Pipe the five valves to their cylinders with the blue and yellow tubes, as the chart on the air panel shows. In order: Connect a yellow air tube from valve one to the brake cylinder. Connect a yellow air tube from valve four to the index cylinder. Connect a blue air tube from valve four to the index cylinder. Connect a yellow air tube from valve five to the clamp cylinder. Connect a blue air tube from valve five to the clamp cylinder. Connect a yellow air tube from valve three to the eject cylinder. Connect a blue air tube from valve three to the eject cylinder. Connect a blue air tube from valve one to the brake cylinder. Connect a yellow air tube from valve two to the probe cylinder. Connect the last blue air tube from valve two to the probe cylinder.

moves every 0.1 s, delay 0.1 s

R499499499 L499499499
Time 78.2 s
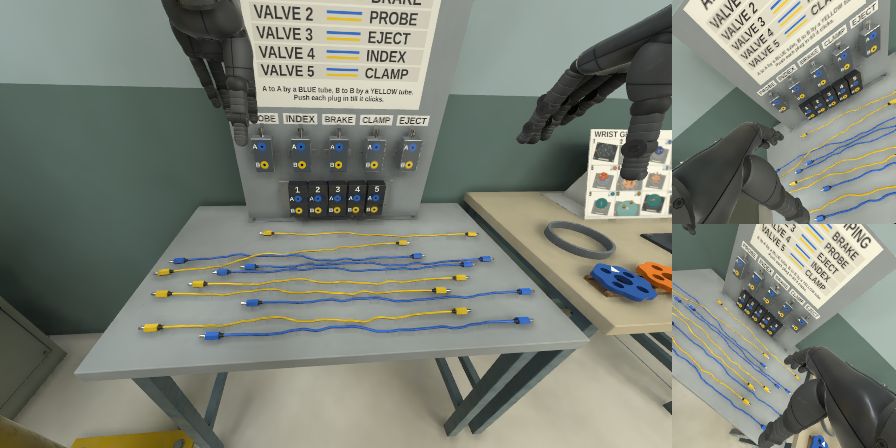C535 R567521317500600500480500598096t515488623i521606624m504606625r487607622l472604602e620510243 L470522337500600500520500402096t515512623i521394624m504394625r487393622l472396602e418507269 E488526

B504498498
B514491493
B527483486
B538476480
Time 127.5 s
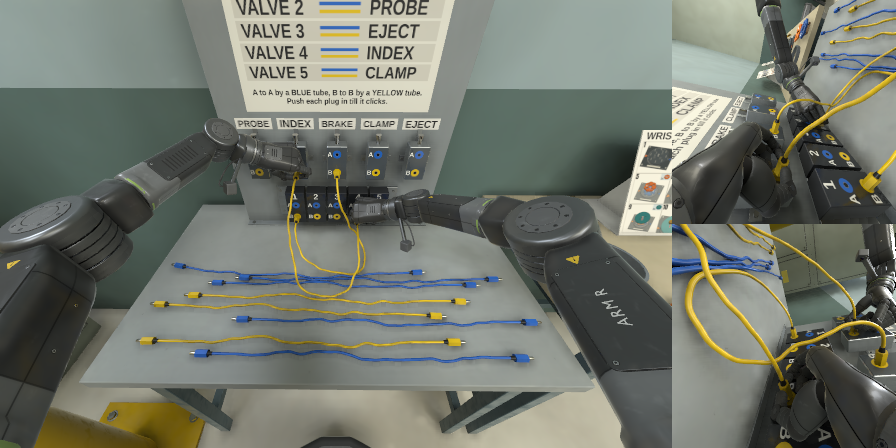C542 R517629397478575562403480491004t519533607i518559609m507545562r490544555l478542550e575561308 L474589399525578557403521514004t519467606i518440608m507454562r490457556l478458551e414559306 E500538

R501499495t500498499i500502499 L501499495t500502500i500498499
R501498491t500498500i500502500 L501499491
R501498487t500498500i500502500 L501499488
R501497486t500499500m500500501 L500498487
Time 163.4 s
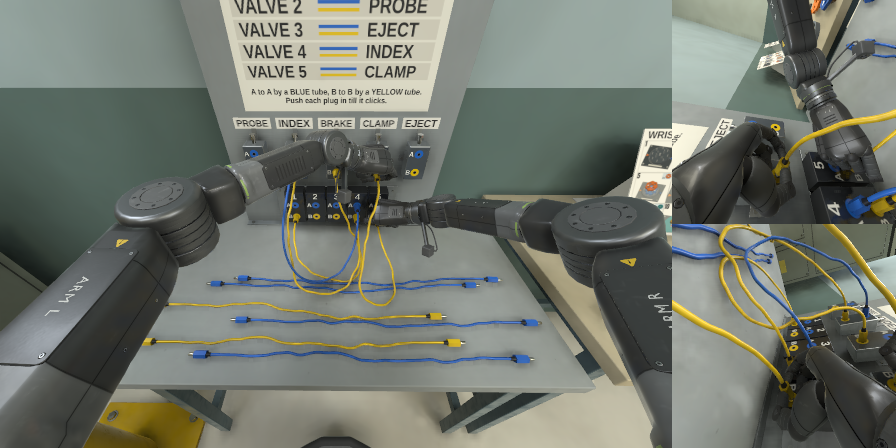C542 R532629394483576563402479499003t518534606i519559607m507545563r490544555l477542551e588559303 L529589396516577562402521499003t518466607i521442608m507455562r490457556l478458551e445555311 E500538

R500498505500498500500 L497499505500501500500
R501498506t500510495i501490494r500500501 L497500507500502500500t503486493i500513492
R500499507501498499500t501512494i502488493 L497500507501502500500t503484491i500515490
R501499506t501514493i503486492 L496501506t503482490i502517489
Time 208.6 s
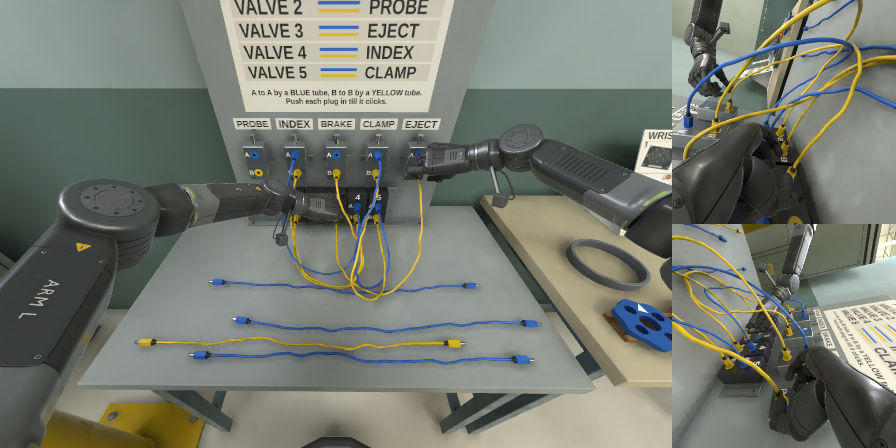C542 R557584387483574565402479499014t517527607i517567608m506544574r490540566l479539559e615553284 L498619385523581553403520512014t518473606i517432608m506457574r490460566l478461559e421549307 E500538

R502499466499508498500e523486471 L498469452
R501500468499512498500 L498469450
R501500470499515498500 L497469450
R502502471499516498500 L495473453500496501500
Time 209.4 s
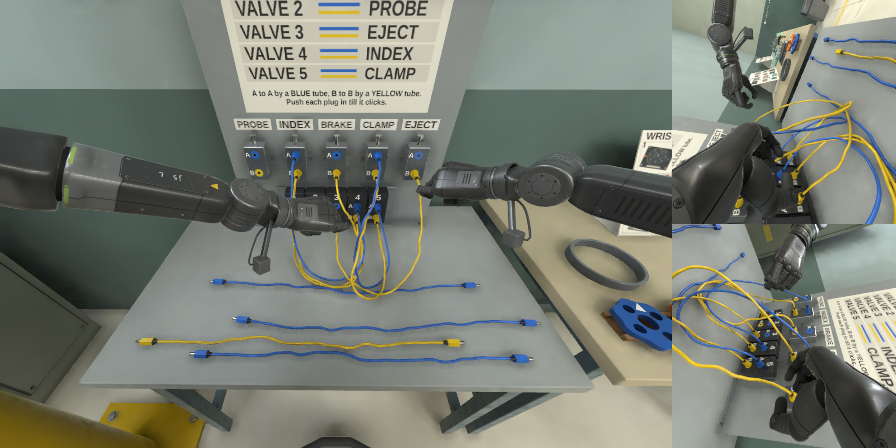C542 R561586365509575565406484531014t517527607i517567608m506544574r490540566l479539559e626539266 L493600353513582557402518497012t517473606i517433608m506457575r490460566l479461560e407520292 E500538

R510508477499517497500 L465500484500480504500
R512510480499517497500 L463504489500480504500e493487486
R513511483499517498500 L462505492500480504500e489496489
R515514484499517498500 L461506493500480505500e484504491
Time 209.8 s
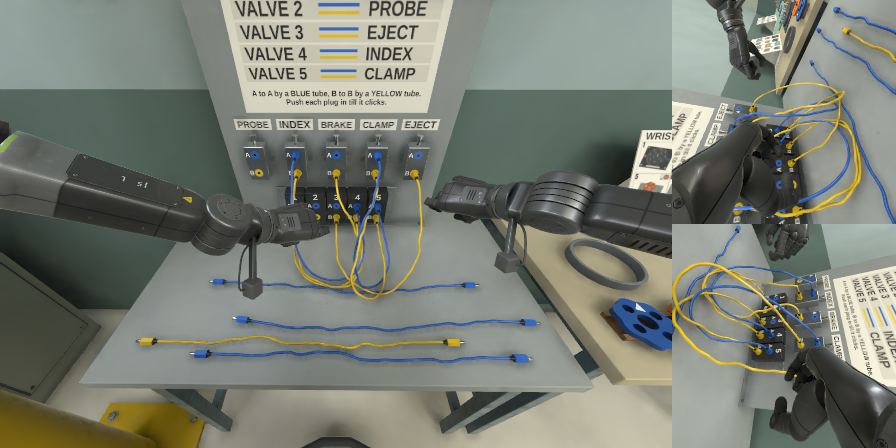C542 R566590356526576560415488551014t517527607i517567608m506544574r490540566l479539559e629542261 L479600348493582558405513471012t517473606i517433608m506457575r490460566l479461560e403514287 E500538

R515515486499517497500 L461506493500480505500e480510492
R515517487499517497500 L462507493500481505500e479515494
R514518490499517497500 L462508493500481504500e477520494
R513519491499517497500 L463508495501481504500e479523496
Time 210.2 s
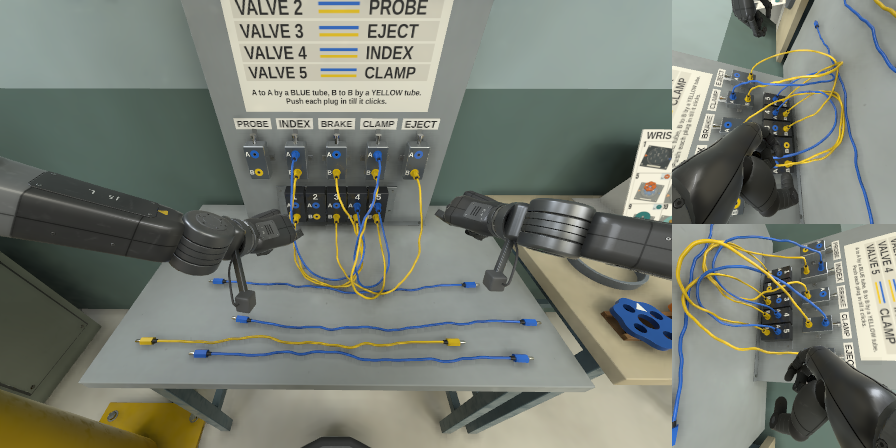C542 R573597350541576551429491569014t517527607i517567608m506544574r490540566l479539559e630546261 L463603345474581553416507447012t517473606i517433608m506457575r490460566l479461560e395519284 E500538

R512521493499516497500 L463510497501480504500e480527498
R512521494500516497500 L463511499501480505500e481529499
R512523495499516497500 L463513501500480504500e484532500
R511523496499517497500 L464514503500480504500e487531501
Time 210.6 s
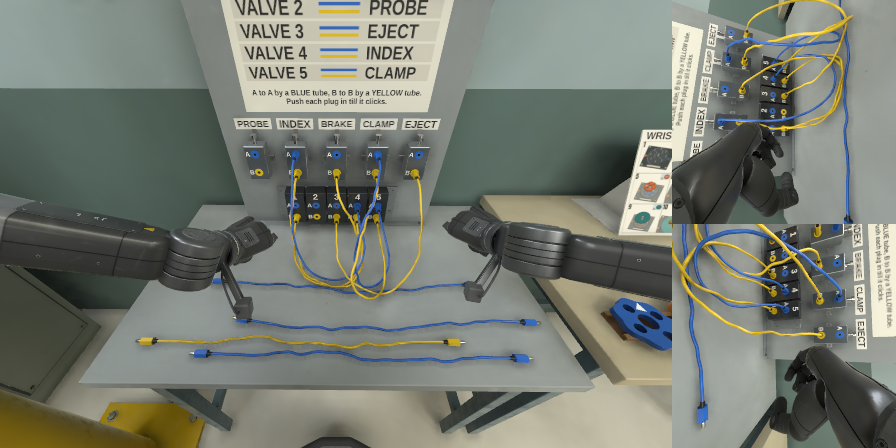C542 R578605348553574540445494583014t517527607i517567608m506544574r490540566l479539559e628548265 L448607344456578544432504427012t517473606i517433608m506457575r490460566l479461560e387530283 E500538

R512523497499517497500 L465514505501480504500e491533503
R511524498499517497500 L466516506501480505500
R511524498499516497500 L466517507501480505500
R511524498499516498500 L468518507501480504500e500527506
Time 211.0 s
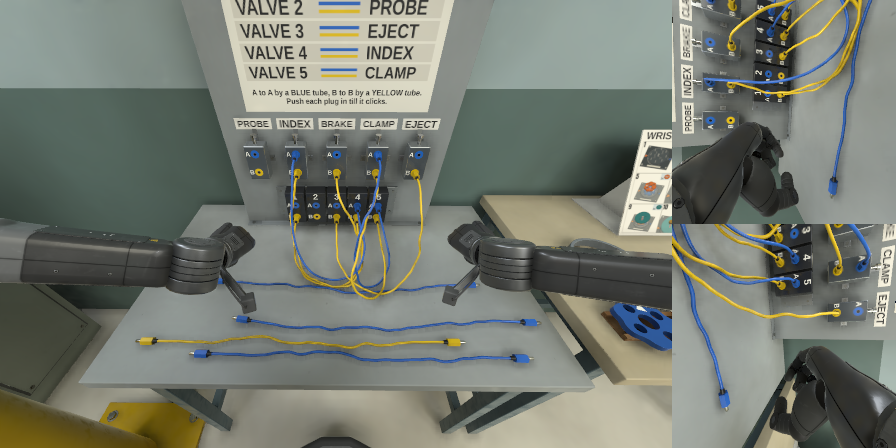C542 R583614346564573526465497594014t517527607i517567608m506544574r490540566l479539559e624551273 L434613346442575531454501411012t517473606i517433608m506457575r490460566l479461560e385540284 E500538

R511523498499516498500e486509520 L469520507500480504500
R511523498499517497500e486508520 L472523506500481504500
R510522498499516497500e484509520 L477525506501482504500
R510522497499514498500 L484528503501484504500
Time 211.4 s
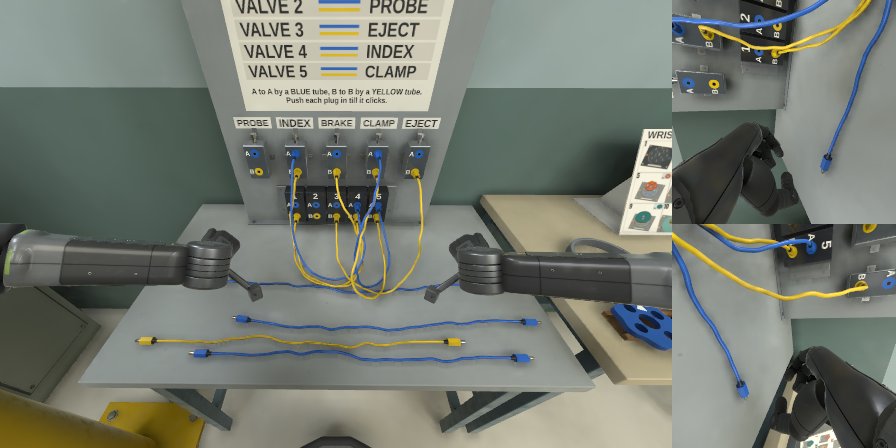C542 R589625345570571508489499599014t517527607i517567608m506544574r490540566l479539559e619554281 L421623348431572512482500402012t517473606i517433608m506457575r490460566l479461560e387549288 E500538

R509519498500510498500 L491526501501488503500
R507514498500505499500 L497519499501493502500
hold
L500502499
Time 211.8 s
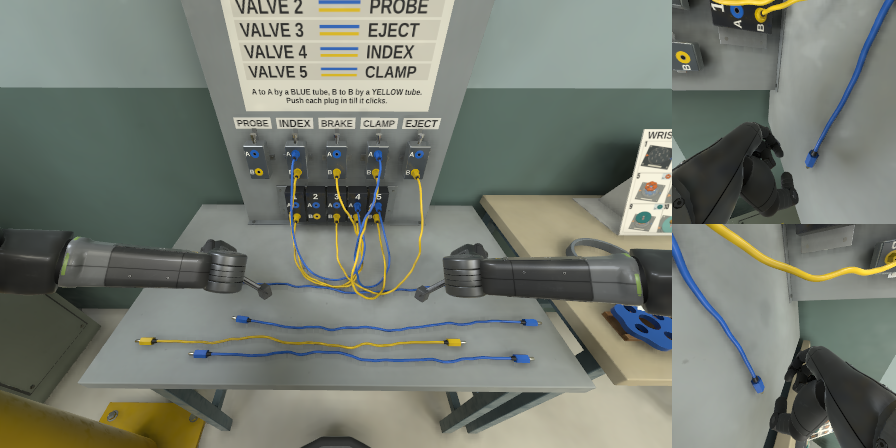C542 R591631344572570501499500600014t517527607i517567608m506544574r490540566l479539559e616557283 L419631348428569505494500400012t517473606i517433608m506457575r490460566l479461560e391554292 E500538

L500499499
hold
hold
hold
L500499500
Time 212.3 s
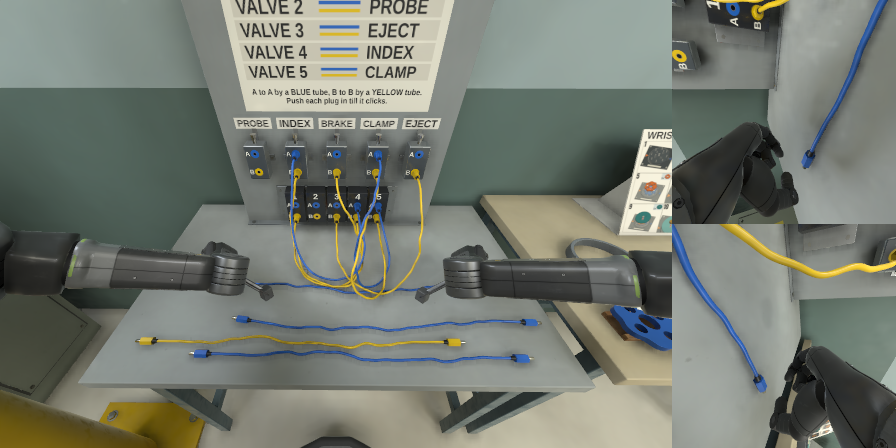C542 R591631344572570501498500600014t517527607i517567608m506544574r490540566l479539559e616557283 L419631348428569505494500400012t517473606i517433608m506457575r490460566l479461560e391554292 E500538

R501499500 L501499500
hold
hold
hold
R499506499 L500505499e500508500
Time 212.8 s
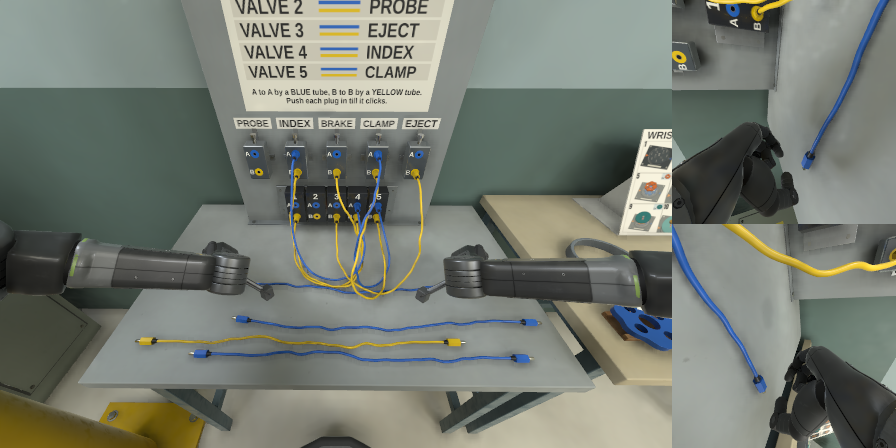C542 R592631344572570501498500600014t517527607i517567608m506544574r490540566l479539559e617557283 L419631348428569505494500400012t517473606i517433608m506457575r490460566l479461560e392554292 E500538

R499512499500501500500 L501512499e500516500
R499517499 L500517498e500518500
R499516499 L500517499
R499516498 L500515499500500500500
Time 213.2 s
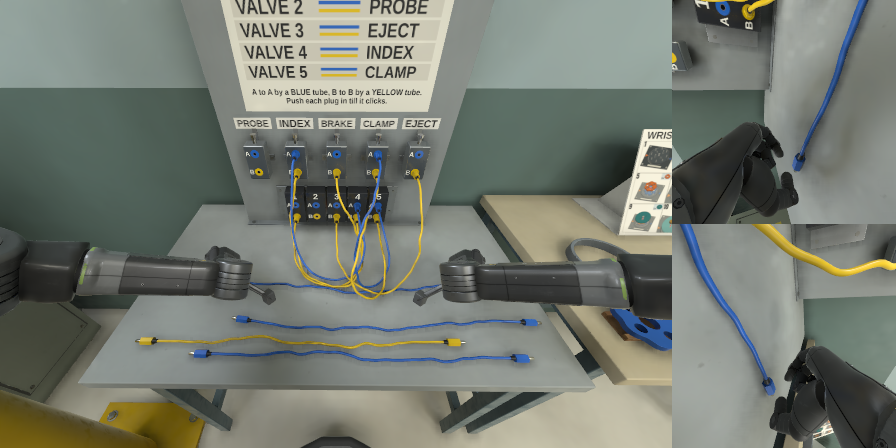C542 R591638344572570500499500600014t517527607i517567608m506544574r490540566l479539559e615560285 L419638348428569505494500400012t517473606i517433608m506457575r490460566l479461560e392560292 E500538

R500514499 L501514498
R500512499 L500511498
R500509499 L500509499
L500504500
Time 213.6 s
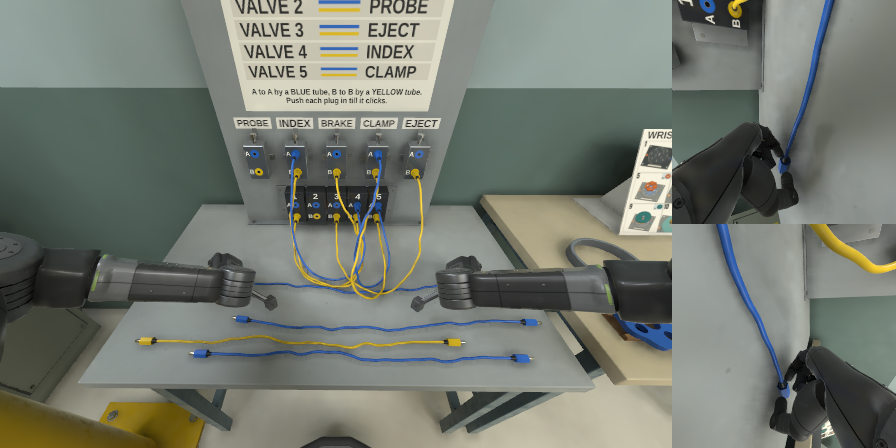C542 R591642344572570501499500600013t517527606i517567608m506544574r490540566l479539559e614563286 L419642348428569504494500400012t517473606i517433608m506457575r490460566l479461560e393563293 E500538

hold
hold
Rt501504500i501495500 Lt501497500i501505500
hold
Rt501504500 L500501499t501497500
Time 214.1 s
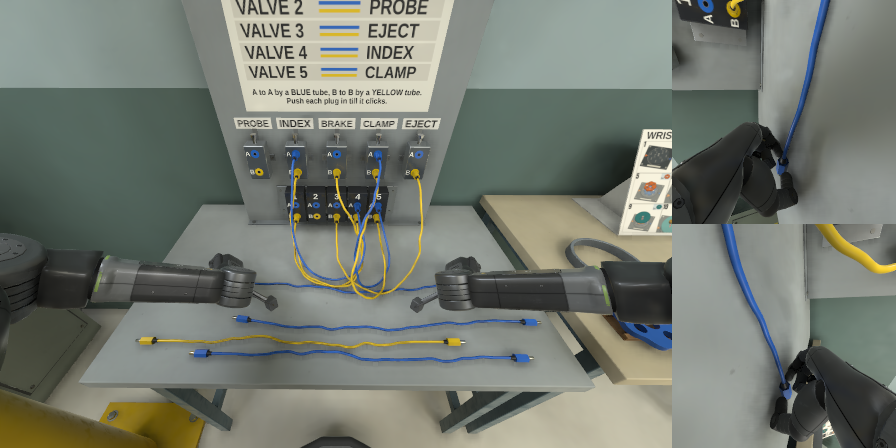C542 R591642344572570501499500600011t517529606i518565608m506544574r490540566l479539559e614563286 L419642348428569505494500400010t517471606i518435607m506457575r490460566l479461560e393563294 E500538

Ri501495500 Lt500497500i500505500
Rt500502500
Rt500502500i500495500 Lt500497501i500504501
Rt501500500i499500500 Lt501498499i501503499m500500499
